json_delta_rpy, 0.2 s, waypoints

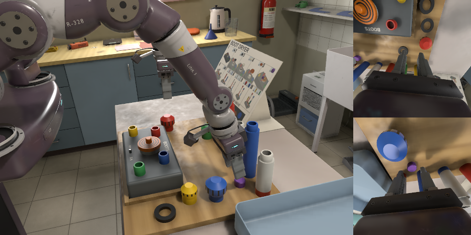R 584 -162 81, 25 2 -97, -4 100 1, 43. L 472 148 192, 0 -1 -100, 11 99 -1, 30. Base. Camera 333 -693 538, 17 87 -46, 97 -23 -7

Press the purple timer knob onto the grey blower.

{"right": {"position": {"x": 7.8, "y": 3.1, "z": -15.1}, "rotation": {"roll": 0.0, "pitch": -1.4, "yaw": 0.5}}, "left": {"position": {"x": 1.0, "y": 1.8, "z": 0.2}, "rotation": {"roll": 0.3, "pitch": -0.1, "yaw": 0.2}}}
